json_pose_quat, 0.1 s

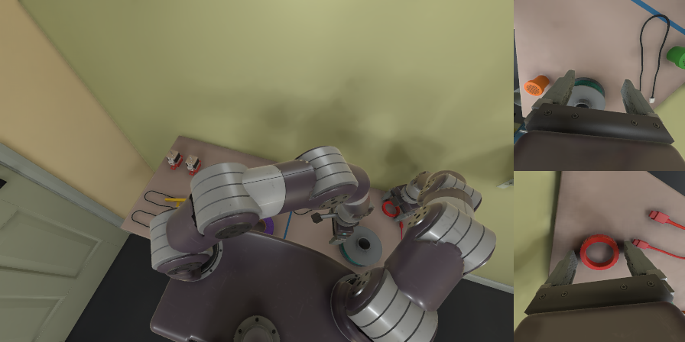R 495 -410 16, 0 0 -100, -84 -54 0, 86. L 298 -165 120, 0 0 -100, 98 21 -1, 86. Base. Camera 7 17 896, 48 15 -86, 30 -95 0
{"right": {"position": [0.495, -0.410, 0.016], "rotation": [0.001, -0.878, 0.479, 0.003], "gripper": 0.086}, "left": {"position": [0.298, -0.165, 0.120], "rotation": [0.000, -0.629, -0.778, 0.003], "gripper": 0.086}, "base": [0.000, 0.000, 0.000]}

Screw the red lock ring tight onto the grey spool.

{"right": {"position": [0.496, -0.410, 0.016], "gripper": 0.054}, "left": {"rotation": [0.001, -0.629, -0.778, 0.003], "gripper": 0.046}}
